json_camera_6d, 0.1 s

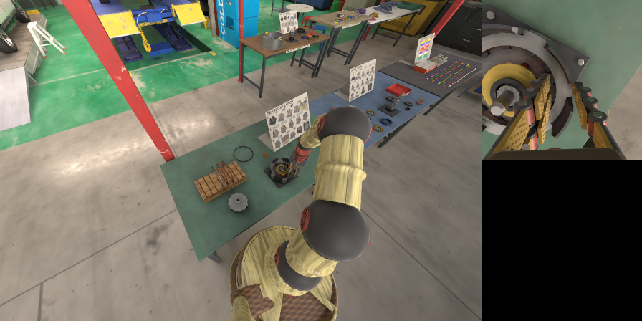R 328 78 1018, 1 60 80, 88 37 -29, 31. Base. Camera 935, 0 -59 -81
{"arm": {"position": [0.328, 0.078, 1.018], "rotation": [0.468, -0.713, 0.523, 0.884, 0.368, -0.289], "gripper": 0.031}, "base": [0.000, 0.000, 0.000]}

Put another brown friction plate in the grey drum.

{"arm": {"position": [0.328, 0.077, 1.017], "rotation": [0.468, -0.712, 0.523, 0.884, 0.368, -0.289], "gripper": 0.031}, "base": [0.000, 0.000, 0.000]}
